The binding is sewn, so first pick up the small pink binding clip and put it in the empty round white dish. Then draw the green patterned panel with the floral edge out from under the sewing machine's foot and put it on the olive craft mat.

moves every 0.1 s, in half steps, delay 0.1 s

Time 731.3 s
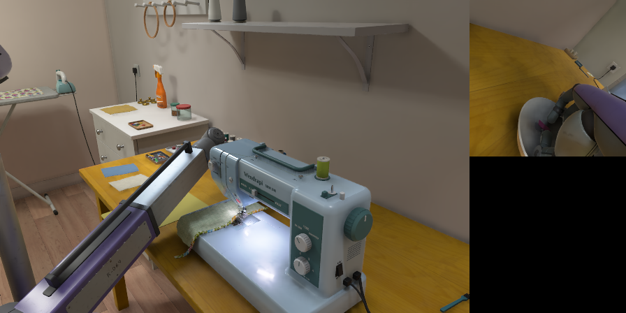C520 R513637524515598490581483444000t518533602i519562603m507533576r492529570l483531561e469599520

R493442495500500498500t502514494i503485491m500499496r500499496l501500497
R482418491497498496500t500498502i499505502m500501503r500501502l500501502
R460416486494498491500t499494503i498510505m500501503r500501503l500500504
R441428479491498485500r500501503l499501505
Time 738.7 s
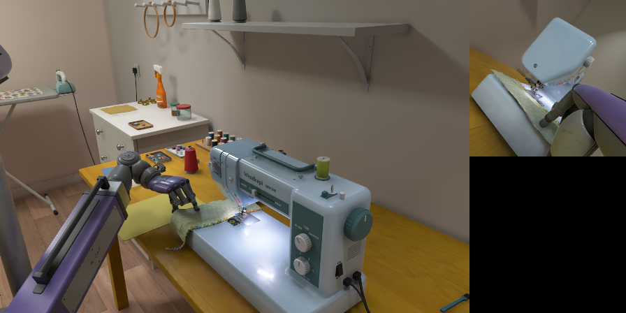C520 R468622480549582471570442458046t515487621i521559622m506536587r492531578l482532570e417605479

Rt502519503
Rt504533503
Rt505538499
Rt505540494i500497499
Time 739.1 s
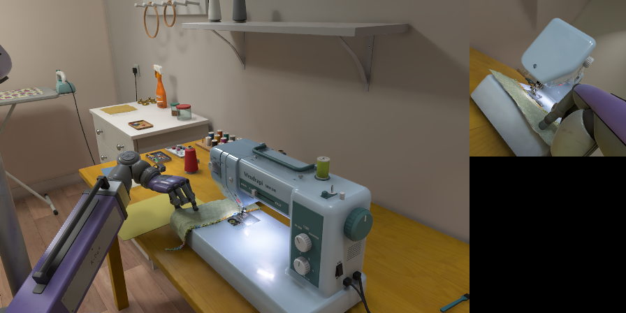C520 R468622480550582471570442458023t517508624i521555621m506536587r492531578l482532570e417605480

Rt505534489i501498499
Rt503522490i501500500
Rt503525486i500497499
Rt502532477i499494498
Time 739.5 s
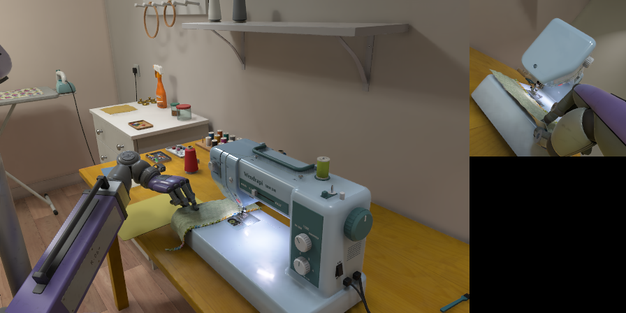C520 R468622480550582471570442458000t523543620i522557622m506536587r492531578l482532570e416605480

R504500497t502533475
Ri498489497
hold
Ri499483496
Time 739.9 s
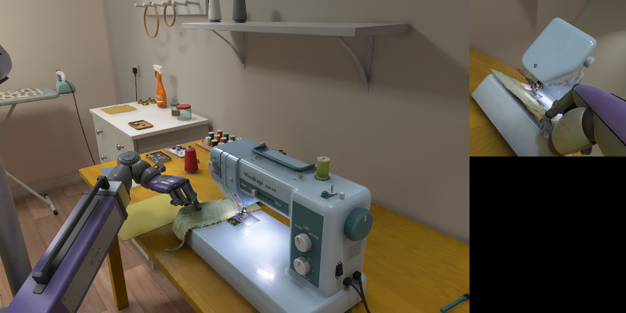C520 R468622480549582471570443458000t523555614i522567623m506536587r492531578l482532570e417605480

Ri500485497
hold
R498498500
hold
